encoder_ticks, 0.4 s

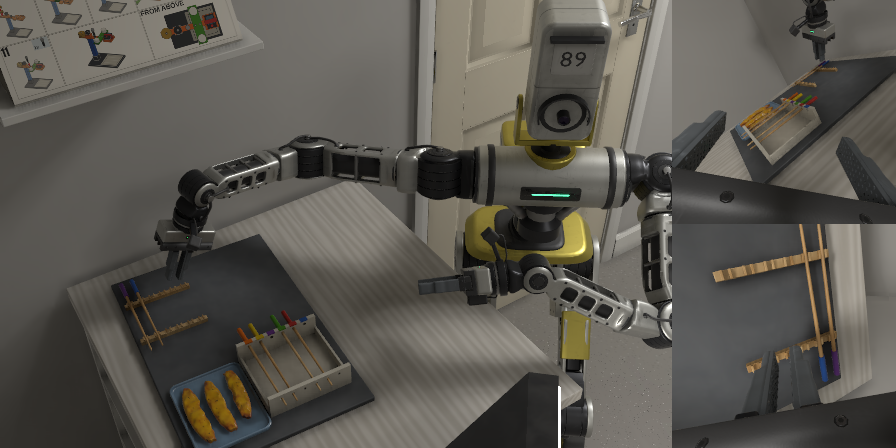R joints 105 109 -89 72 -107 82 -72, 224 -768 90, 21 -32 -92, 51 -77 39, 13. L joints 54 4 -69 112 -138 35 -25, 316 -245 166, 10 -99 -12, -77 -1 -64, 110. Torso joints 306. Base. Camera 1476 -255 1258, -77 -10 -63, -10 99 -4
3248,3292,1039,2865,830,2978,1223,13,2658,2089,1261,3320,479,2445,1766,110,306,0,0,2048

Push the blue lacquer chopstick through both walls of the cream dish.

3281,3274,991,2672,853,2826,1061,13,2657,2089,1261,3320,479,2444,1766,110,307,0,0,2048
